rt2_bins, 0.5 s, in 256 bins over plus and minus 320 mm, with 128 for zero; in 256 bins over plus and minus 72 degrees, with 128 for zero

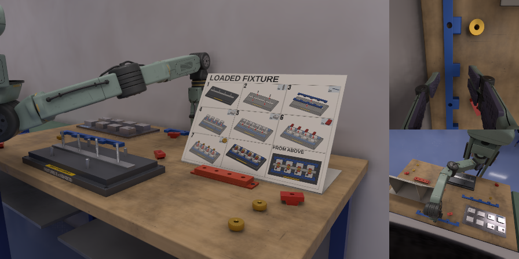R 873 -172 919, -1 -3 -100, -100 -7 1, 52. Base. Camera -41 -961 1164, 73 65 -22, 67 -75 -2

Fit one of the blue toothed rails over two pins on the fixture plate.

0 129 128 125 130 128 128 145 128 128 128
